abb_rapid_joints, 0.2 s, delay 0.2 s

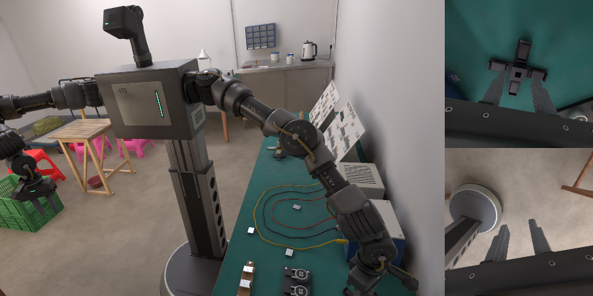R joints 97 51 -115 124 -71 -7 -54, 414 -332 217, 0 0 -100, 56 -83 0, 33. L joints 64 60 -121 35 -42 31 -46, 394 747 49, 0 0 -100, 77 -64 0, 42. Torso joints 876. Base. Camera 892 597 780, -82 -33 -46, -30 94 -13
T_ROB_R: MoveAbsJ [97.2,51.0,-115.4,123.8,-70.7,-7.0,-53.7], vmax, fine, tool0;
T_ROB_R: g_MoveTo 33.0;
T_ROB_L: MoveAbsJ [64.2,59.7,-121.1,34.9,-42.2,31.5,-46.3], vmax, fine, tool0;
T_ROB_L: g_MoveTo 41.5;
Set_torso [876.4];
Set_base [0.0,0.0,0.0];

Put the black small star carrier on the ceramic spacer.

T_ROB_L: MoveAbsJ [59.5,55.9,-121.9,27.8,-38.6,35.8,-44.6], vmax, fine, tool0;
Set_base [0.2,0.0,0.0];
